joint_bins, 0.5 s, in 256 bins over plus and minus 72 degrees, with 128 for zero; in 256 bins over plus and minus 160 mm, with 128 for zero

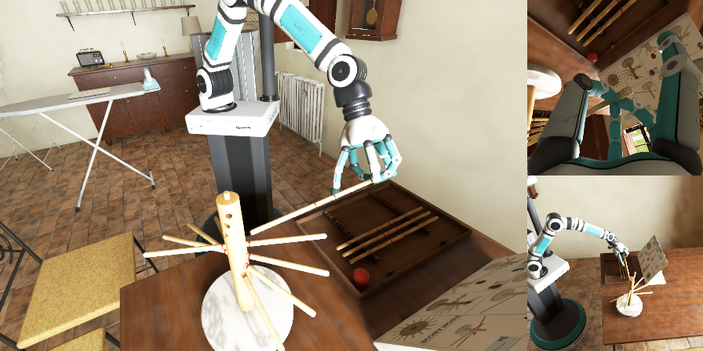R joints -55 32 92 -19 28 30, 493 558 245, 41 32 -85, 65 56 52, 5, tips 0 -10 132, 89 -29 145, 6 9 132, -6 9 133, -89 -29 145. Torso joints 653. Base. Camera 1008 452 589, -80 -24 -55, -24 97 -7

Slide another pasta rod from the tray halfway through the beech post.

130 127 129 129 127 125 0 128 128 128 128 128 128 128 128 128 128 128 128 128 128 128 128 128 128 128
